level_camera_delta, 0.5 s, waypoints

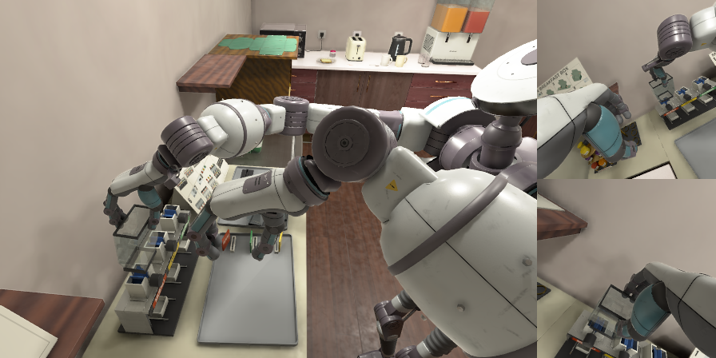R -314 515 526, -14 99 -7, -99 -14 6, 50, tips 21 22 153, 34 92 154, 9 92 154. L -48 375 326, -16 99 0, 99 16 -3, 50, tips 21 -23 153, 34 -93 154, 9 -93 154. Base. Camera 867, 0 59 81, 100 -1 0

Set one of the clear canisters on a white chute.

R495515490500501502485t502522496i499488498m500489497 L500500500500500500500t500500500 B500500500
